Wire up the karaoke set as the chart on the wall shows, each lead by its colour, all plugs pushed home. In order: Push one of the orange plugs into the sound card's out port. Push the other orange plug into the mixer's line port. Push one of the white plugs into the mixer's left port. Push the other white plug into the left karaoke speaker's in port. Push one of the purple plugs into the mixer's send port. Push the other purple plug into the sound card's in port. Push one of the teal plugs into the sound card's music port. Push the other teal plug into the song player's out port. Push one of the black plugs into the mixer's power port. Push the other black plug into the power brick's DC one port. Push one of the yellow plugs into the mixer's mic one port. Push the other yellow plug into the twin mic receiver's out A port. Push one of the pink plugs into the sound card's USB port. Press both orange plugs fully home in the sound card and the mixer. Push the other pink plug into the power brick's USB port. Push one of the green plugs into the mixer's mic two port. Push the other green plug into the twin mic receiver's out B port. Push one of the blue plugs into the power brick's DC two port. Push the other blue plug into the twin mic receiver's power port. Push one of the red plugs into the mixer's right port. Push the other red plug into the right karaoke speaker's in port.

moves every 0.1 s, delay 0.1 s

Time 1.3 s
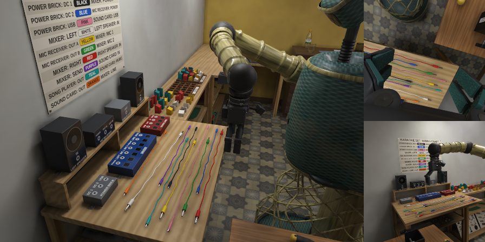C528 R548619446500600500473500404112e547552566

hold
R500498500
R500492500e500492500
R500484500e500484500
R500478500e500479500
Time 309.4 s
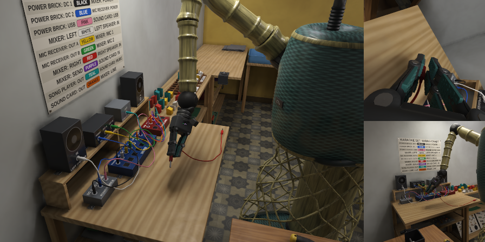C528 R494649477476569432417449477012e516501564

R472496549527487513500e528464464
R472497549528486512500e526471461
R472498548528485511500
R472499548529485510500
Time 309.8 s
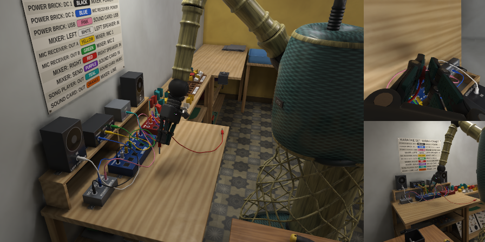C528 R482648498473586457436450442012e527487554

R471499547529485508500
R470499545530485507500
R469500543530485506500
R466500538530484505500
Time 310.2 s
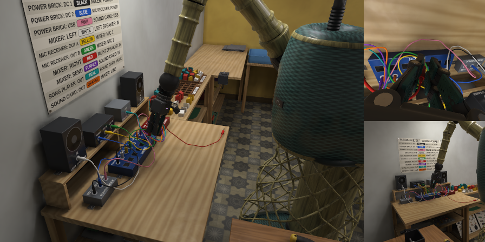C528 R469647517468594487458474413012e533483540

R465505531524487503500e492515473
R465514523515492502500e482522488
R471520516507496501500e481524491
R480521509e485522486
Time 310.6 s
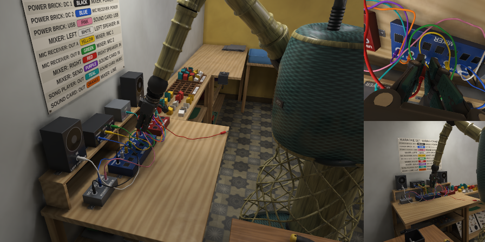C528 R455651529465593509473499404012e529488532

R490515503e490516485
R497507499e496508488
Re500503493
hold
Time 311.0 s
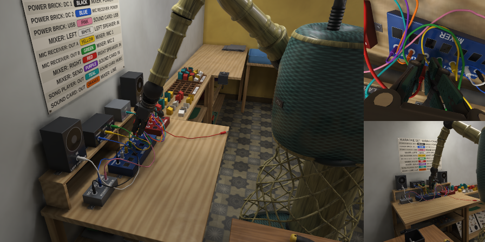C528 R451656530464593510474500403012e525495528

hold
hold
hold
R499502500
R497505499
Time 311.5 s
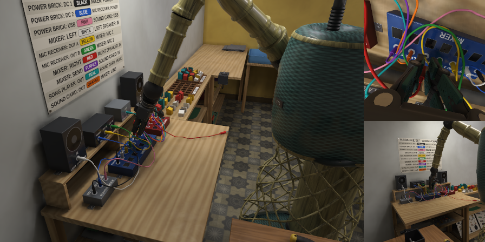C528 R451656530464593510474500403012e525495527

R497507499
R497508499501500501500
R499507499
R500505499
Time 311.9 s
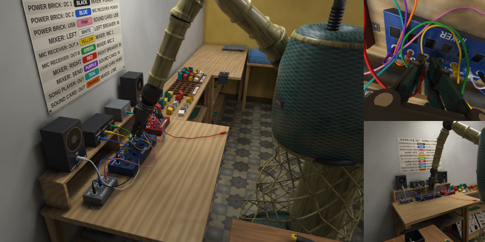C528 R450659530464593510474500403012e524498524

R500504500
R500504500
R500504500
R500503500
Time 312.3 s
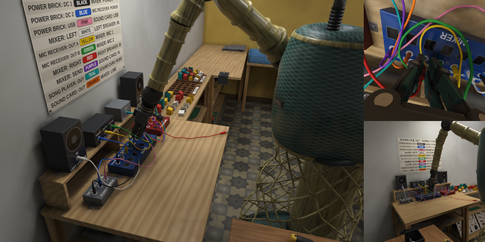C528 R449661530463592511474501403012e524500520

R500503500
R500503500
hold
hold
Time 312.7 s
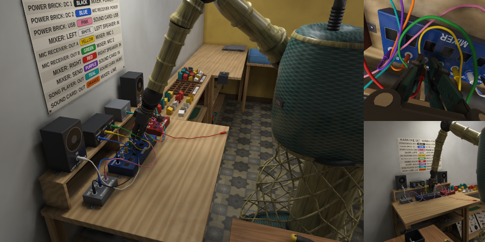C528 R449663530464593511474501403012e523502518

hold
R500504500
R500508500
R500510499
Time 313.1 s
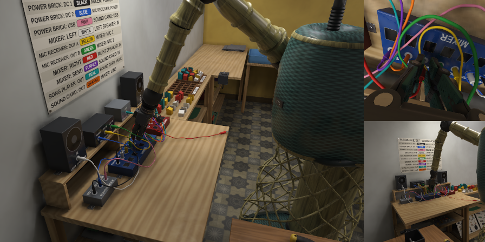C528 R449664530463592511474501403012e523502517

R501510499
R501511500
R500509500
R500510500
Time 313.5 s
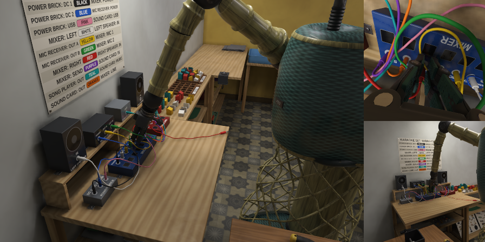C528 R449666530462592511474500403012e523506510

R500511500
R500513500
R500513500
R500511500
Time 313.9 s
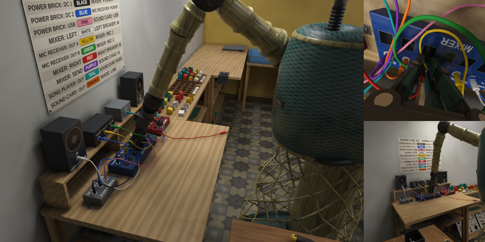C528 R450668530462592511474501403012e523508507

R500511500
hold
hold
R500504500
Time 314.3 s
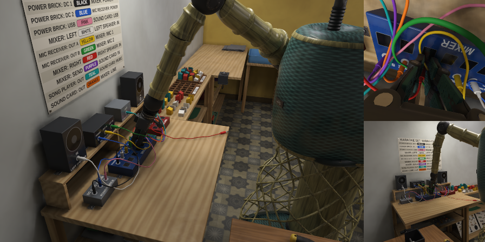C528 R449669530462592511474501404012e523510505

R500499500
R500498500
hold
hold
